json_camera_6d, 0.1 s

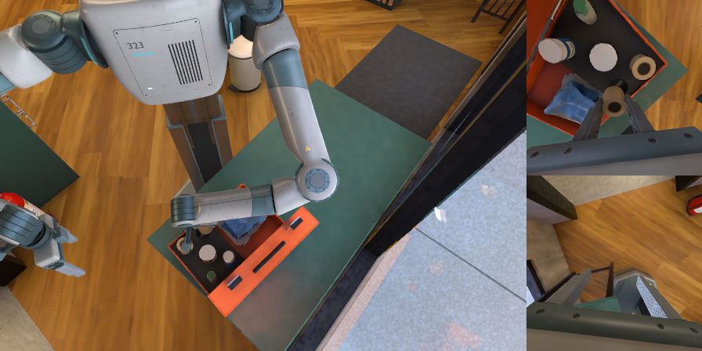R -551 236 932, 1 49 87, -46 -77 44, 100. L -198 162 1059, 0 28 96, -100 6 -1, 46. Base. Camera 1103, -1 -49 -87
{"right": {"position": [-0.551, 0.236, 0.932], "rotation": [-0.888, 0.405, -0.219, -0.460, -0.772, 0.438], "gripper": 0.100}, "left": {"position": [-0.198, 0.162, 1.059], "rotation": [0.062, 0.958, -0.280, -0.998, 0.061, -0.013], "gripper": 0.046}, "base": [0.000, 0.000, 0.000]}

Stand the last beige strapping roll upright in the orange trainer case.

{"right": {"position": [-0.551, 0.235, 0.932], "rotation": [-0.888, 0.405, -0.219, -0.460, -0.772, 0.438], "gripper": 0.100}, "left": {"position": [-0.211, 0.173, 1.064], "rotation": [0.062, 0.956, -0.287, -0.998, 0.059, -0.018], "gripper": 0.038}, "base": [0.000, 0.000, 0.000]}
